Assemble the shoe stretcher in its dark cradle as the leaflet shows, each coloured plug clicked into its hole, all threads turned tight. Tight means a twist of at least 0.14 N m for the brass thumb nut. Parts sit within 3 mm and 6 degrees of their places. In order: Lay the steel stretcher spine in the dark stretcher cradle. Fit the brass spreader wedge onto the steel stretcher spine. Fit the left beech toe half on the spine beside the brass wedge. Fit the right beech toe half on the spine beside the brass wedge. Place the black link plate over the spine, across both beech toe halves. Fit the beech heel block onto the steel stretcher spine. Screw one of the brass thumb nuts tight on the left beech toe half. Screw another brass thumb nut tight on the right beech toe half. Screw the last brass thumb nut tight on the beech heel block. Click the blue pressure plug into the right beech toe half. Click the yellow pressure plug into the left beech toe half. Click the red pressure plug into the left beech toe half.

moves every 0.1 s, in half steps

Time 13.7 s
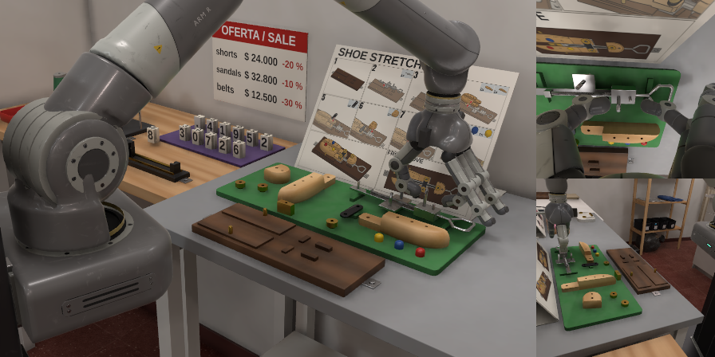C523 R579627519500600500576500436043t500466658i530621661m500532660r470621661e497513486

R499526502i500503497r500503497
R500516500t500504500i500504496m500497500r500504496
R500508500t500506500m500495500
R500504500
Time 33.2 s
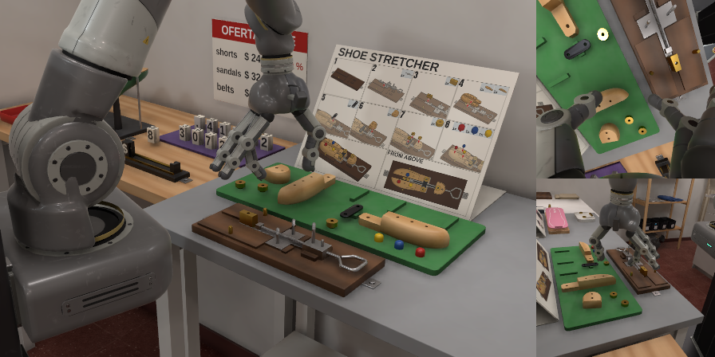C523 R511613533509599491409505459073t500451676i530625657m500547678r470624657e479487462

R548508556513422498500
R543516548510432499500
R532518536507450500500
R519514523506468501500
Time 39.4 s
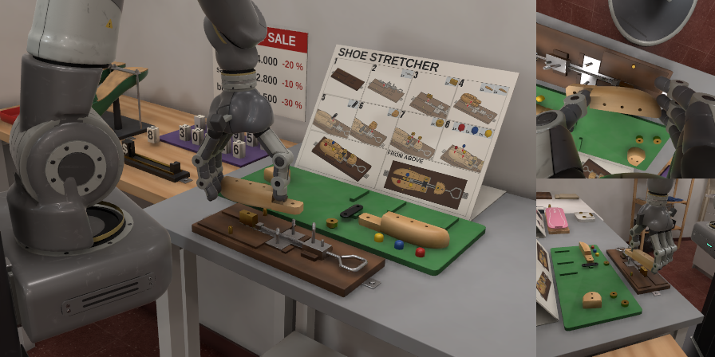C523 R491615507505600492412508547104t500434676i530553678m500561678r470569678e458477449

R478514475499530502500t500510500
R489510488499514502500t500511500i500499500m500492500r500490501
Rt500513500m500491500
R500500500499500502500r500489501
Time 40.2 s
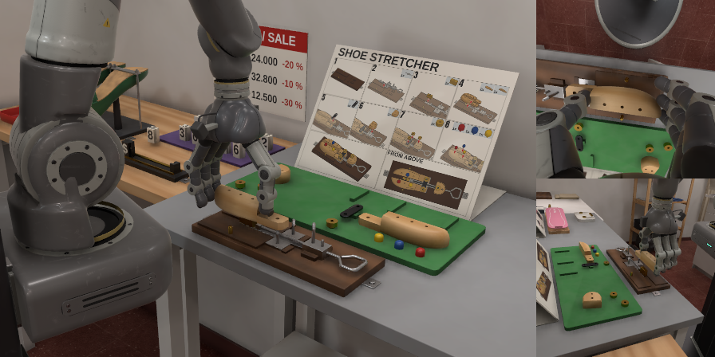C523 R488618504503600491420508559104t500434676i530553678m500561678r470569678e457477449

R498504499
R498508499
R501510498
R501510498
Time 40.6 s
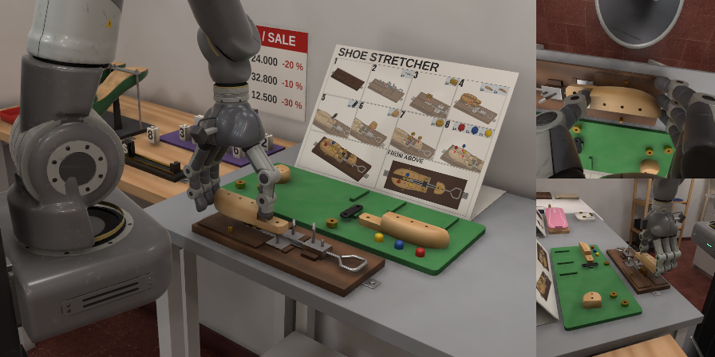C523 R488620504503600491419508559104t500434676i530553678m500561678r470569678e458477450

R500510500
R500510500
R500512500t500511501m500492500r500490501
R500510500
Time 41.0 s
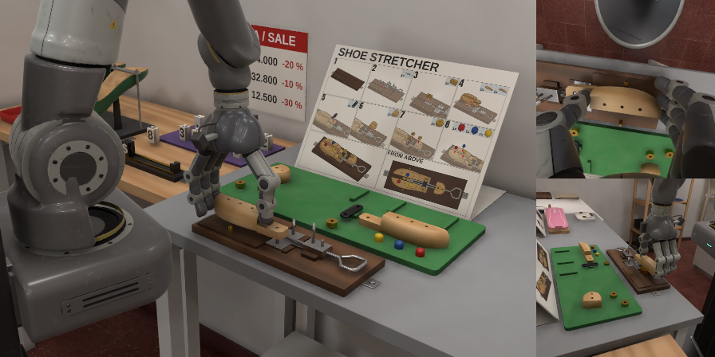C523 R488622504503600491419508559104t500434676i530553678m500561678r470569678e460478451

R500510500
R500510500
R500510500
R500510500
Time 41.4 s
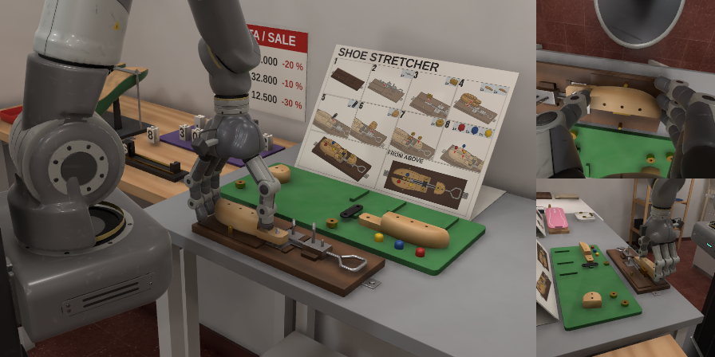C523 R488625504503600491419508559104t500434676i530553678m500561678r470569678e462479453

R500510500
R500510500
R500508500
hold
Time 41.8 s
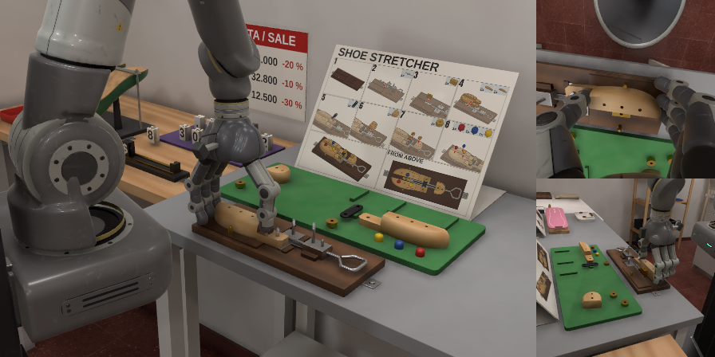C523 R488626504503600491419508559104t500434676i530553678m500561678r470569678e464479454

R500500500
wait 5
Rt500508500m500495500r500493500
Rt500502500m500499500r500498500
R500500500500502500500t500499500i500501500m500501500r500501500
R500498500t500498500i500503500m500502500r500503500
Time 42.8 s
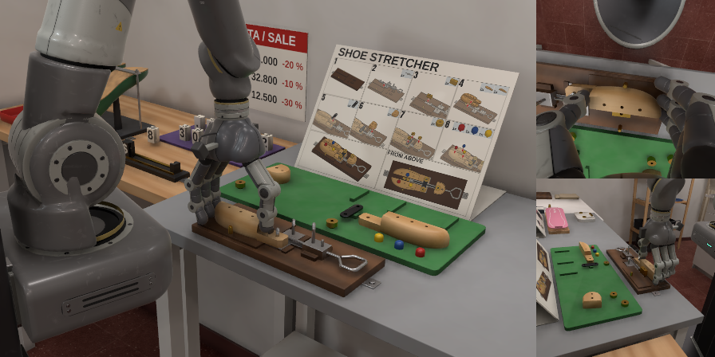C523 R488626504503600491420508559107t500432676i530553678m500562678r470571678e464479454

Rt500497500i500504500m500504500r500504500
R500496500t500495500i500508500m500506500r500505500
R500488500t500495500i500514500m500506500r500504500
R503476499t500499500i500511500m500503500r500501500
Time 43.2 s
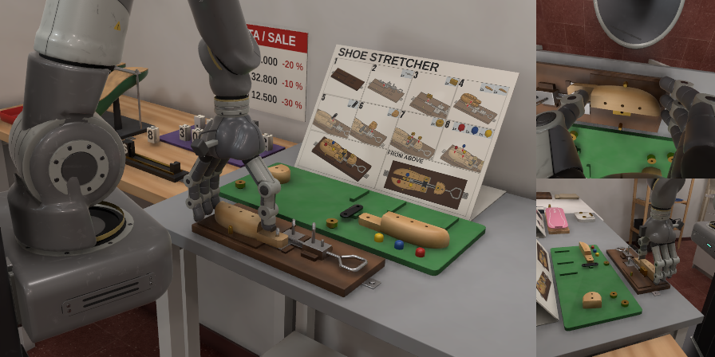C523 R488624504503600491420508559117t500428676i530564678m500568678r470575678e463479453

R513454498500514500500t500498500i500510500m500503500
R527440498501534498500t500499500r500498500
R550454496501558498500r500496500
R568476493501580498500
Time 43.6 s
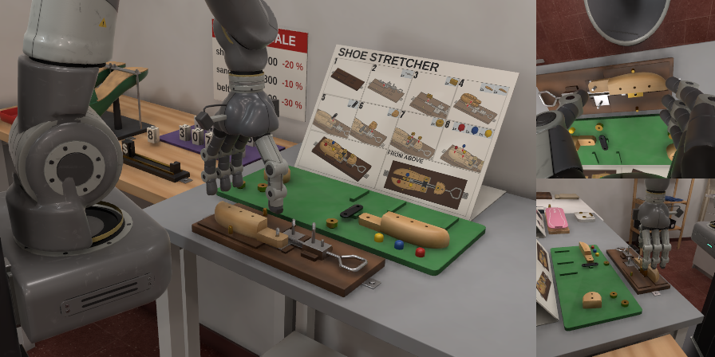C523 R496614503501600491444508582119t500428676i530570678m500570678r470573678e457477448

R578492492501590498500
R577498494499590497500
R574500494499588497500
R574500494500588496500
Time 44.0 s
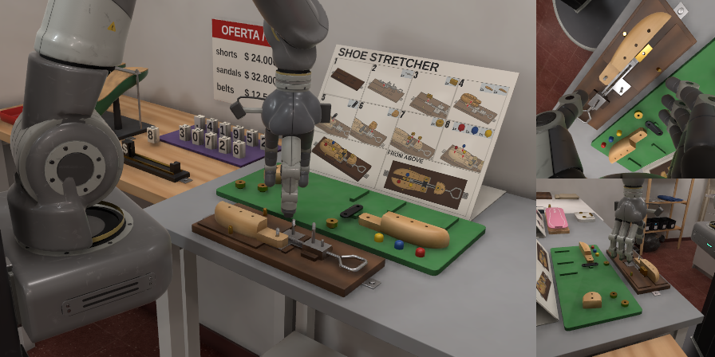C523 R513613502497600492510508599120t500427676i530570678m500570678r470571678e466479451

R575500493499590494500
R575500493498590496500
R575500493498588496500
R575500493498588496500
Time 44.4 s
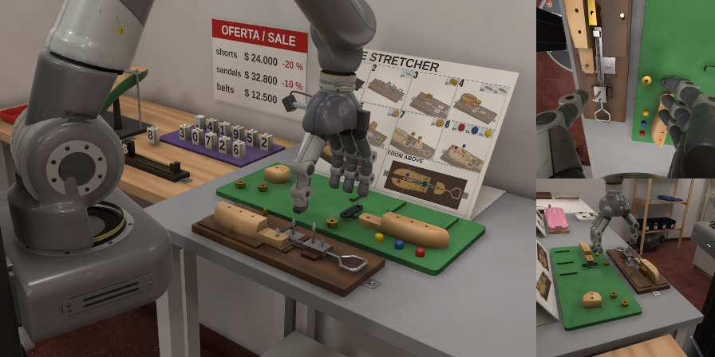C523 R530613501494600494571509570120t500427676i530570678m500570678r470571678e474483454

R575500493498588496500
R574500494497588498500
R574500494498590499500
R575502493498590499500
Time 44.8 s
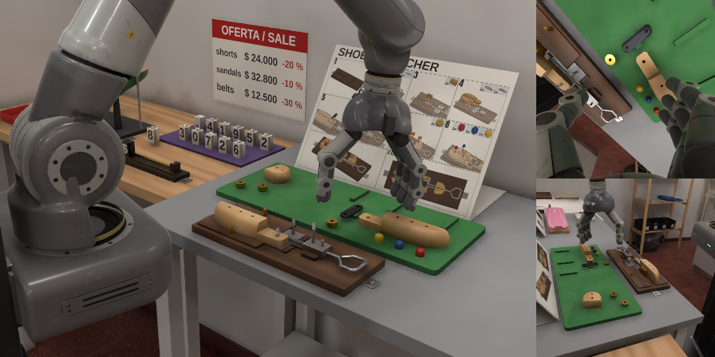C523 R546613500491600496599509508120t500427676i530570678m500570678r470571678e482488458

R575502490497588498500
R572506493496586500500
R567510495497580501500
R560516495498570499500
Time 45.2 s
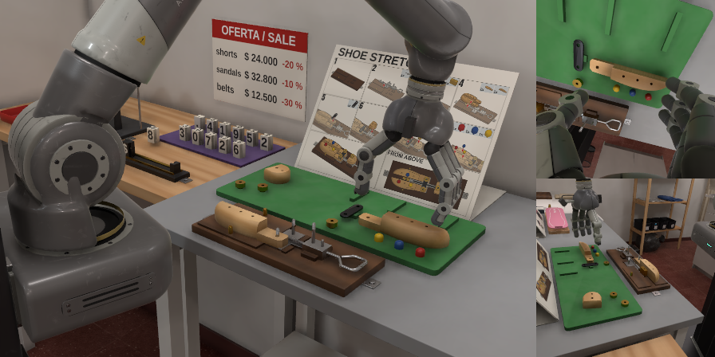C523 R562615498489599500584509446120t500427676i530570678m500570678r470571678e491495463

R541516495498550499500
R523512498500530500500
R510506499501512498500
hold
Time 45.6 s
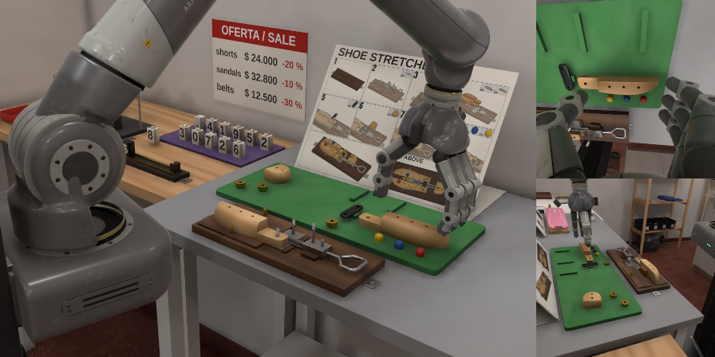C523 R566617498489599502572509431120t500427676i530570678m500570678r470571678e495498465

R500500500
hold
hold
R498504499
R497512501
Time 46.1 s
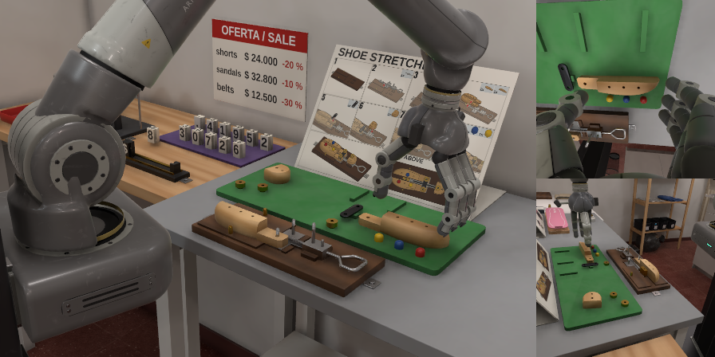C523 R566618498490599502572509431120t500427676i530570678m500570678r470571678e495498465

R496526502
R496534502
R497536501
R498534499
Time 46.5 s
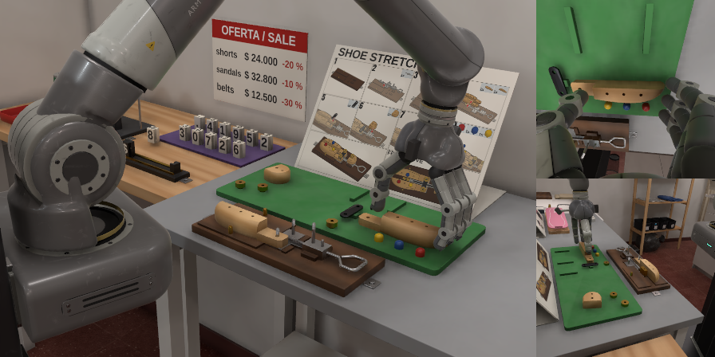C523 R566625498489599501572509431120t500427676i530570678m500570678r470571678e497500466

R500526500
R500514500t500505500i500497500m500495500r500495501
R500506500t500511500i500489500m500489500r500488501
Rt500504500i500499500m500498500r500497500
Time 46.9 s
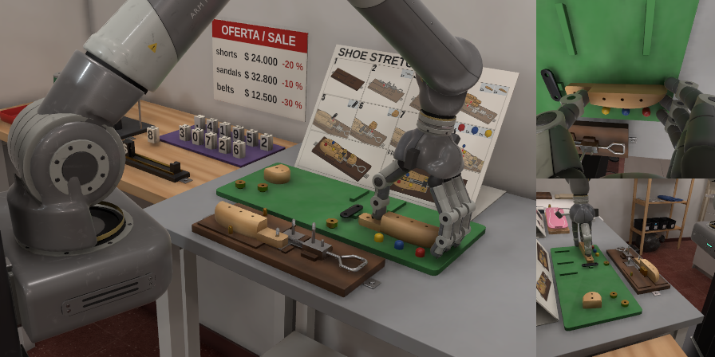C523 R566628498490599502572508431109t500432676i530567678m500565678r470565678e499502467

Rt500507501i500497501m500498501r500497501
R499502502t500511501i500496501m500496501r500498500
Rt500513501i500495501m500493501r500496501
Rt500513500i500492500m500491500r500494500
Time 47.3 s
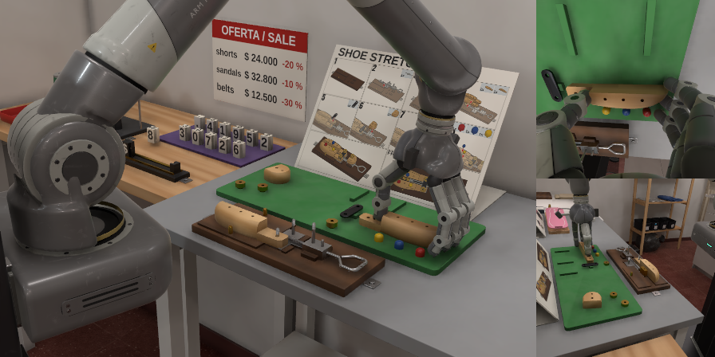C523 R566628498490599501572508431108t500435676i530567679m500566678r470562679e498502467

Rt500512500i500491500m500490500r500495500
Ri500491500m500489500r500496500
R501500498t500512500m500486501r500496500
R501488498500500500500t500513500m500485501
